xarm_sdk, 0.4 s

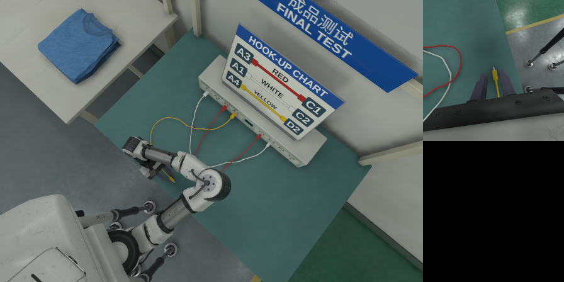R 443 169 43, 20 -61 -76, -95 -30 0, 27. Base. Camera 561 1 1141, 11 19 -98, 87 -50 0
arm.set_servo_cartesian([442.6, 169.2, 42.9, -179.7, -40.2, -72.7])
arm.set_gripper_position(211)
base.move(0.0, 0.0, 0.0)

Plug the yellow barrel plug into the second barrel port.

arm.set_servo_cartesian([442.3, 167.2, 38.1, -179.8, -40.0, -72.7])
